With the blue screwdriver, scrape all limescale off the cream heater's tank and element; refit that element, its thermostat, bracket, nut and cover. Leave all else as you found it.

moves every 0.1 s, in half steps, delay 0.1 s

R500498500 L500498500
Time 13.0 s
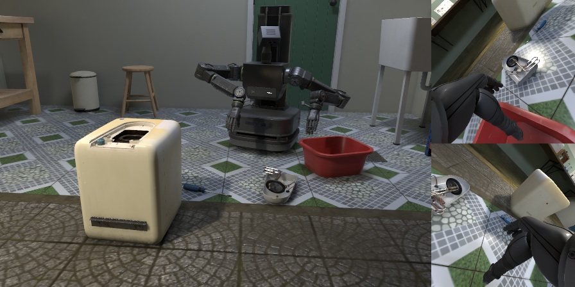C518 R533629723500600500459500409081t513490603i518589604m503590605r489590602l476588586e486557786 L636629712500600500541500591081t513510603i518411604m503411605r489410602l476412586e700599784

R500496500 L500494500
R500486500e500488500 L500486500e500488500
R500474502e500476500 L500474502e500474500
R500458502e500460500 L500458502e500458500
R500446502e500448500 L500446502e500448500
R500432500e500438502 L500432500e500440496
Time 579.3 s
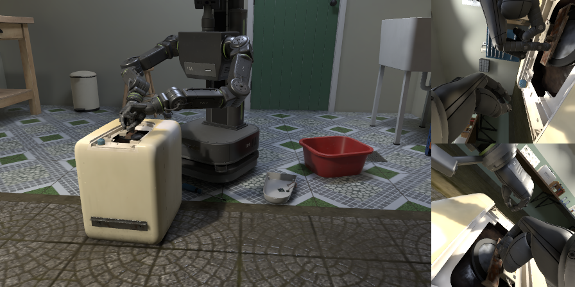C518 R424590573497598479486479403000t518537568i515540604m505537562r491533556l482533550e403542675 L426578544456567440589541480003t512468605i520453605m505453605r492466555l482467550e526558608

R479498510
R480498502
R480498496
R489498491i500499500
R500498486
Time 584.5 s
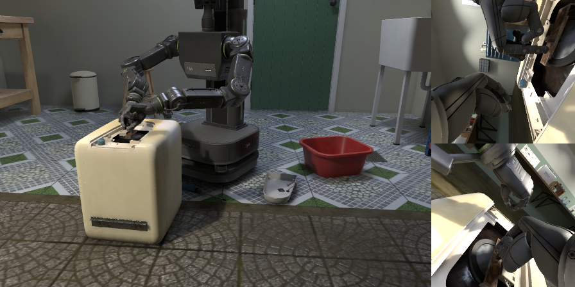C518 R424590572497598479486479403000t518537568i514541605m505537562r491533556l482533550e404542675 L426578544456567440589541480003t512468605i520453605m505453605r492466555l482467550e526558608

R484498512
R481498510
R480500502
R482500498
R489500491
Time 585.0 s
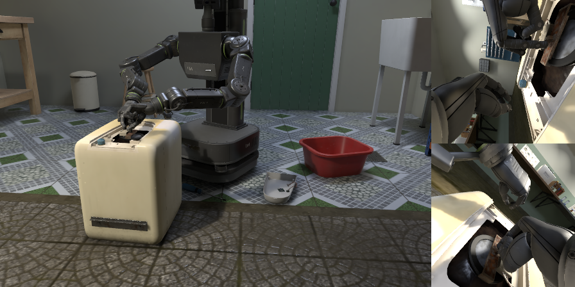C518 R421590574497598479486479403000t518537568i514542605m505537562r491533556l482533550e401542676 L426578544456567440589541480003t512468605i520453605m505453605r492466555l482467550e526558608

R500498486
R514498485
R525496491
R526498501
R521498510
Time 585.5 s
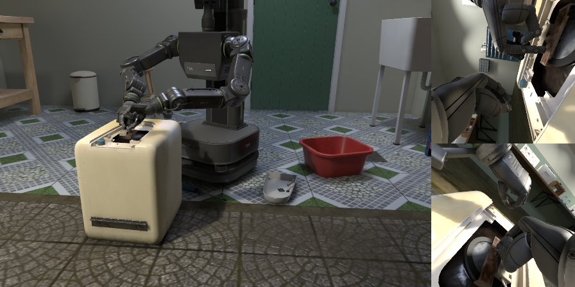C518 R422590572497598479486479403000t518537568i514541605m505537562r491533556l482533550e404542675 L426578544456567440589541480003t512468605i520453605m505453605r492466555l482467550e526558608

R506498515
R494498515
R484498512
R481500510
R479500504
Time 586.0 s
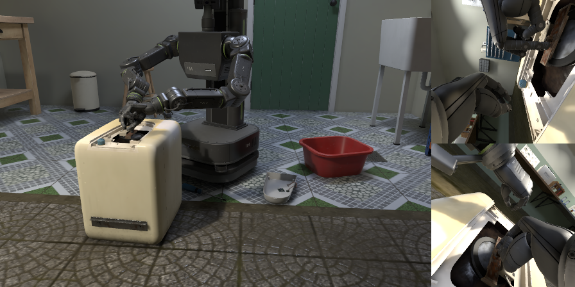C518 R423590573497598479486479403000t518537568i514541605m505537562r491533556l482533550e402542676 L426578544456567440589541480003t512468605i520453605m505453605r492466555l482467550e526558608

R482500498
R489498491
R500498486
R514498485
R525498491e516494484
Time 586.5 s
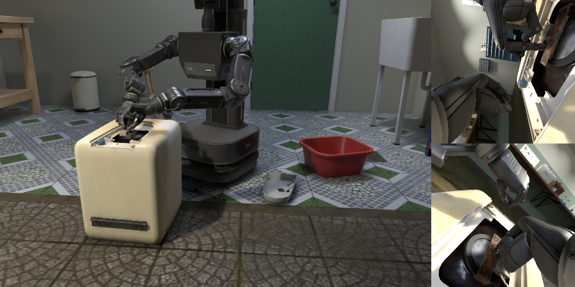C518 R420590573497598479486479403000t518537568i514541605m505537562r491533556l482533550e402542676 L426578544456567440589541480003t512468605i520453605m505453605r492466555l482467550e526558608

R526498501
R519498510
R506498515
R494498515
R486498513
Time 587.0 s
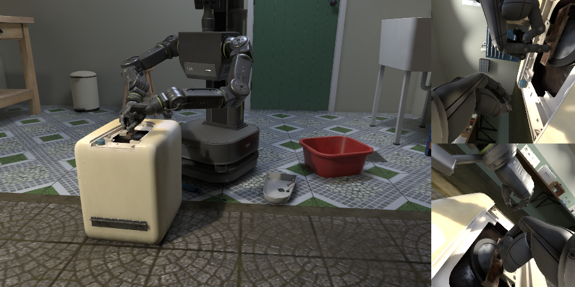C518 R424590572497598479486479403000t518537568i514541605m505537562r491533556l482533550e403542675 L426578544456567440589541480003t512468605i520453605m505453605r492466555l482467550e526559608

R481498510
R479498504
R480498498
R489498491
R500498486
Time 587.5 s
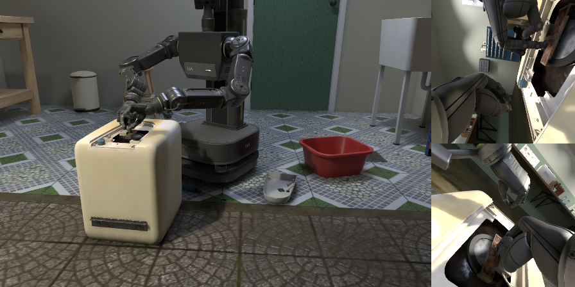C518 R421590574497598479486479403000t518537568i514541605m505537562r491533556l482533550e401541676 L426578544456567440589541480003t512468605i520453605m505453605r492466555l482467550e526559608

R516498486
R525498491
R526498501
R519498510
R506498515
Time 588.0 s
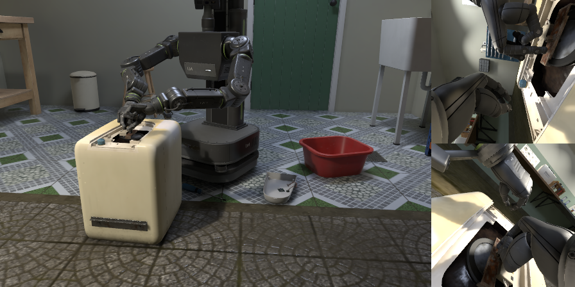C518 R423590572497598479486479403000t518537568i514541605m505537562r491533556l482533550e404541674 L426578544456567440589541480003t512468605i520453605m505453605r492466555l482467550e526559608

R496498516
R492498513
hold
hold
R500500502
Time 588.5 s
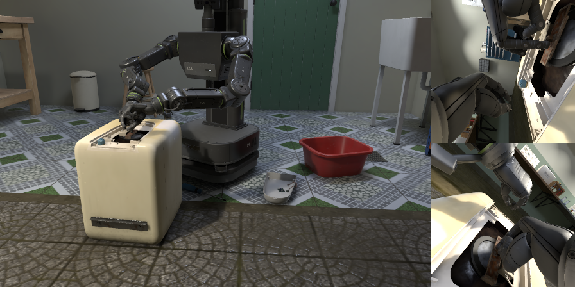C518 R423590574497598479486479403000t518537568i514541605m505537562r491533556l482533550e402542676 L426578544456567440589541480003t512468605i520453605m505453605r492466555l482467550e526559608

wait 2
R494498503i500498499
R486498502
R480498500
R480500496i501496499
R489498491
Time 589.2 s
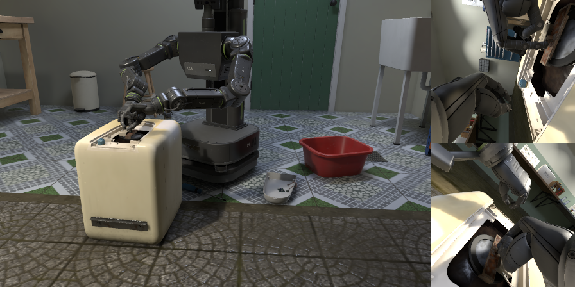C518 R421590574497598479486479403000t518537568i514541605m505537562r491533556l482533550e401542676 L426578544456567440589541480003t512468605i520453605m505453605r492466555l482467550e526559608

R499498488i500498499
R516498488i500501500
R525498491
R526498501i500501501
R519498510
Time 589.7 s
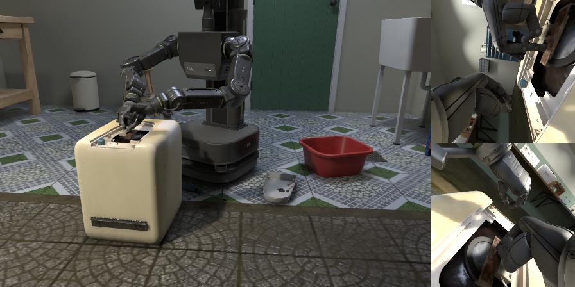C518 R422590572497598479486479403000t518536568i515538604m505537562r491533556l482533550e403542675 L426578544456567440589541480003t512468605i520453605m505453605r492466555l482467550e526559608

R508498515
R494498515i499502501
R486498513
R481500510e489494505
R479500504
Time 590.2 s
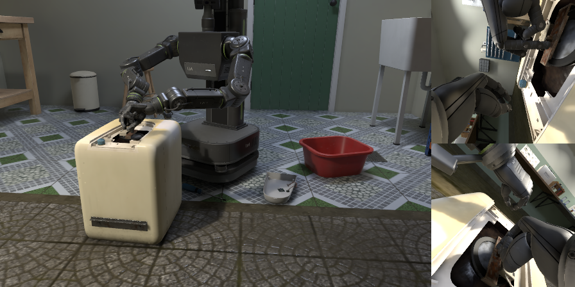C518 R423590574497598479486479403000t518537568i514540605m505537562r491533556l482533550e402542676 L426578544456567440589541480003t512468605i520453605m505453605r492466555l482467550e526559608

R480500498
R489498491
R500498486i500499500
R514496485
R525496491
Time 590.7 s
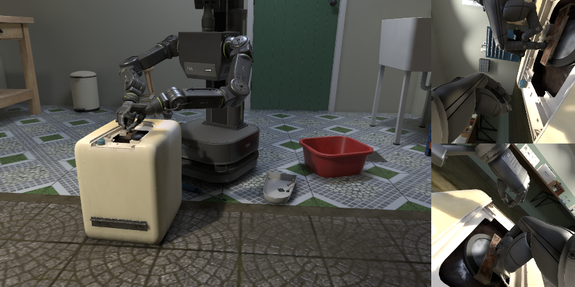C518 R420590573497598480486479403000t518537568i515540604m505537562r491533556l482533550e402541676 L426578544456567440589541480003t512468605i520453605m505453605r492466555l482467550e526558608

R524498501
R519498510
R506498515
R494498515
R486500513
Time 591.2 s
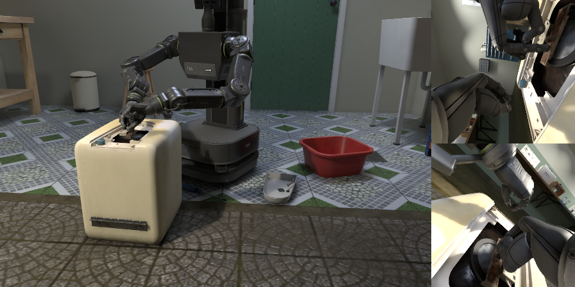C518 R424590572497598479486479403000t518537568i515540604m505537562r491533556l482533550e403542675 L426578544456567440589541480003t512468605i520453605m505453605r492466555l482467550e526558608

R481500510
R481500504
R482498498
R489498491
R500498486
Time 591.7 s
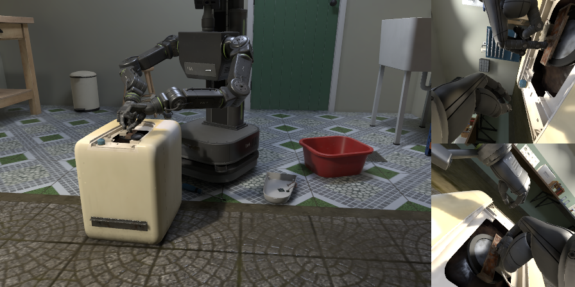C518 R421590574497598479486479403000t518537568i514541605m505537562r491533556l482533550e401542676 L426578544456567440589541480003t512468605i520453605m505453605r492466555l482467550e526558608

R514498487
R525498491
R524498501
R519498510
R506498515
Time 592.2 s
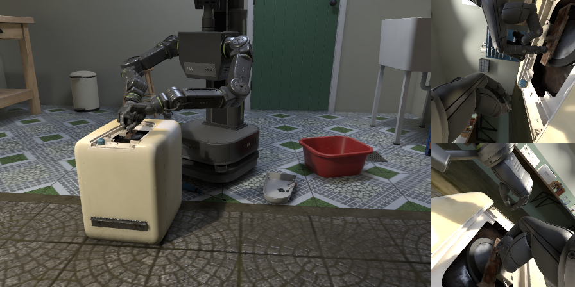C518 R423590572497598479486479403000t518537568i514540605m505537562r491533556l482533550e404542674 L426578544456567440589541480003t512468605i520453605m505453605r492466555l482467550e526558608

R496500516
R486500513
R481500510
R479498504
R480498498
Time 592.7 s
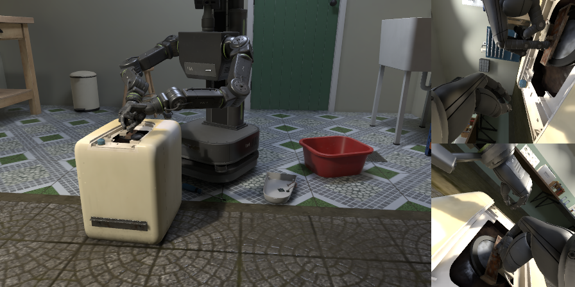C518 R422590574497598479486479403000t518537568i514541605m505537562r491533556l482533550e402542676 L426578544456567440589541480003t512468605i520453605m505453605r492466555l482467550e526558608

R489498491e505490491
R500498486
R514498485
R525496489
hold
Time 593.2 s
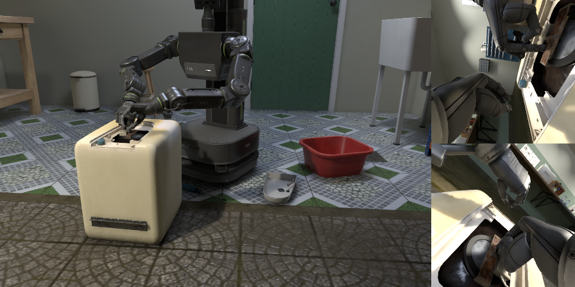C518 R421590572497598479486479403000t518537568i514540605m505537562r491533556l482533550e403541675 L426578544456567440589541480003t512468605i520453605m505453605r492466555l482467550e526559608

R514498498
R508498501
hold
hold
R500498502
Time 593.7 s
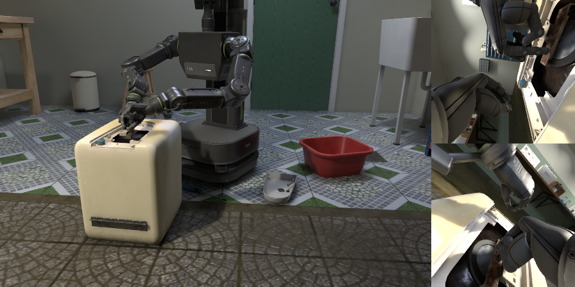C518 R424590571497598479486479403000t518537568i514540605m505537562r491533556l482533550e404541674 L426578544456567440589541480003t512468605i520453605m505453605r492466555l482467550e526559608

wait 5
R503498506
R505498513
R500498516
R492498517
R486498515
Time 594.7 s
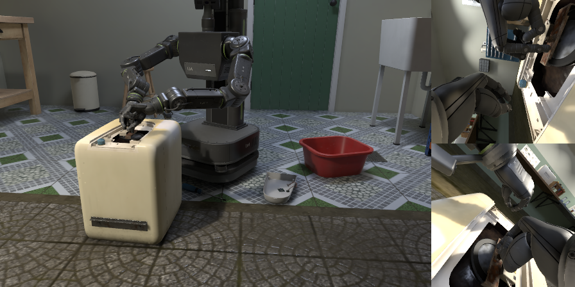C518 R424590572497598479486479403000t518537568i514540605m505537562r491533556l482533550e403542675 L426578544456567440589541480003t512468605i520453605m505453605r492466555l482467550e526559608

R481500510
R482500502
R480500498
R489498491
R500498486
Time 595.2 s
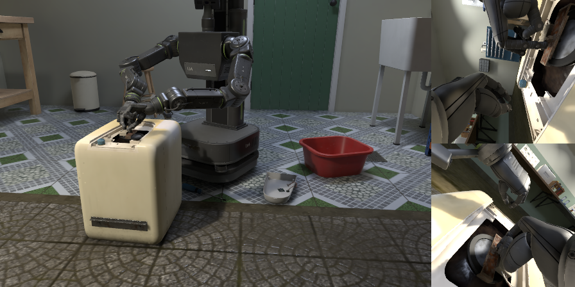C518 R421590574497598479486479403000t518537568i514541605m505537562r491533556l482533550e401542676 L426578544456567440589541480003t512468605i520453605m505453605r492466555l482467550e526559608

R514498485
R525498491
R524498501
R521498510
R508498515
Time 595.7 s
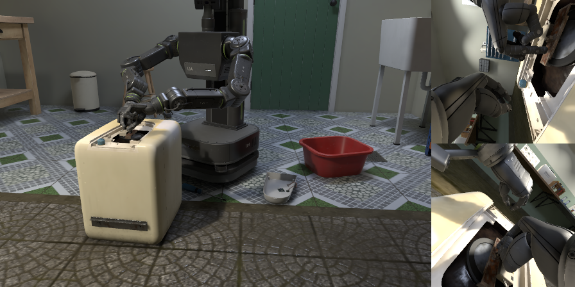C518 R423590572497598479486479403000t518537568i514540605m505537562r491533556l482533550e404542674 L426578544456567440589541480003t512468605i520453605m505453605r492466555l482467550e526559608

R494498517
R486498515
R481500510
R480500502
R480500496
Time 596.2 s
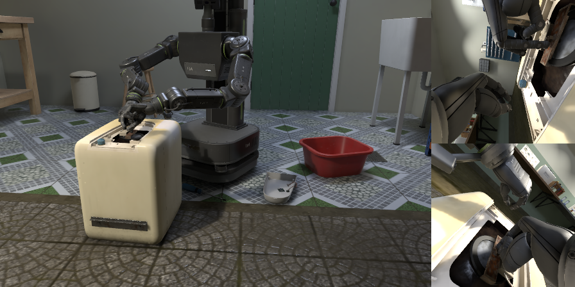C518 R422590574497598479486479403000t518537568i514541605m505537562r491533556l482533550e401542676 L426578544456567440589541480003t512468605i520453605m505453605r492466555l482467550e526559608

R489498491
R500498486
R514498487
R525498491e518494484
R526498501
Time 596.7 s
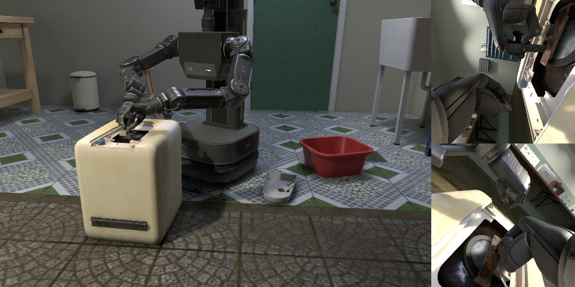C518 R421590572497598479486479403000t518537568i514540605m505537562r491533556l482533550e403542675 L426578544456567440589541480003t512468605i520453605m505453605r492466555l482467550e526559608

R521498510
R506498515
R494498515
R484498512
R481498510
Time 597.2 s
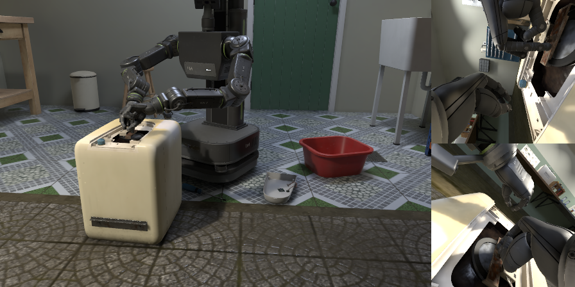C518 R424590573497598479486479403000t518537568i514540605m505537562r491533556l482533550e403541675 L426578544456567440589541480003t512468605i520453605m505453605r492466555l482467550e526558608

R479498504
R482498498
R489498491
R500498486
R514498485
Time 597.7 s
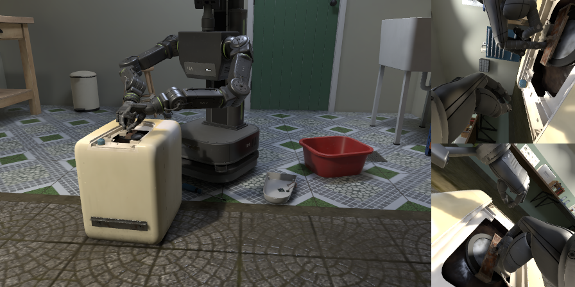C518 R420590573497598479486479403000t518537568i514540605m505537562r491533556l482533550e402541676 L426578544456567440589541480003t512468605i520453605m505453605r492466555l482467550e526558608

R525498491
R526498501
R521498510
R506498515
R494500515
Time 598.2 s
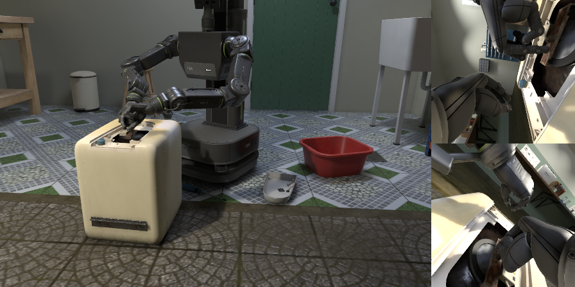C518 R424590572497598479486479403000t518537568i514540605m505537562r491533556l482533550e404541674 L426578544456567440589541480003t512468605i520453605m505453605r492466555l482467550e526558608

R486500513
R481500510
R479498504
R480498498
R489498491
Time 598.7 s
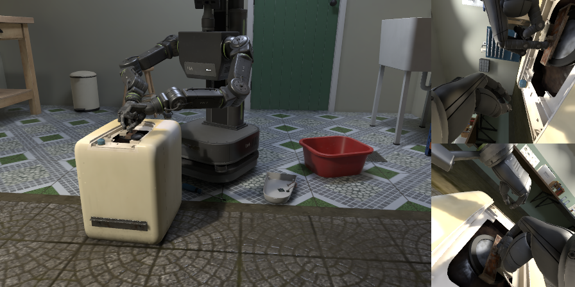C518 R422590574497598479486479403000t518537568i514541605m505537562r491533556l482533550e402542676 L426578544456567440589541480003t512468605i520453605m505453605r492466555l482467550e526558608

R500498486
R514498485
R525498491
R526498501
R521498510
